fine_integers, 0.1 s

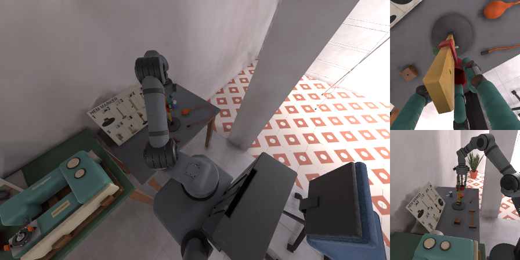R 534 -249 234, 0 0 -100, 16 -99 0, 40. Camera -12 115 878, 37 -43 -82, -76 -65 0
53449,-24866,23363,-31313,-2534,51,3988

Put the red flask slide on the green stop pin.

53441,-24923,23218,-31362,-2544,19,2952
